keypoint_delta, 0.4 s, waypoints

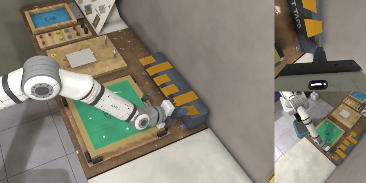R 212 882 706, 84 35 42, 31 -94 15, 0. Base. Camera 990, 2 74 68, 100 -3 0

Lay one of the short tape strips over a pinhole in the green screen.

R469457497498505499496514498 B500500500
